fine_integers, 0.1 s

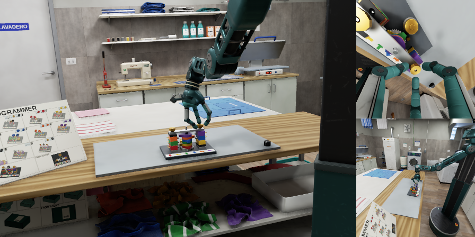R 446 -376 135, -12 -26 -96, -41 -86 29, 34, tips 0 -26 152, 22 13 152, -22 13 152. Base. Camera -143 789 473, 50 -83 -23, -86 -50 -5
44579,-37565,13467,27803,-6319,-850,3438,0,-2556,15223,2205,1273,15235,-2204,1272,15202,0,0,0

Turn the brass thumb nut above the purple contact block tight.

44534,-37641,13461,28441,362,21,3454,0,-2547,15227,2182,1229,15228,-2149,1189,15197,-12,0,0
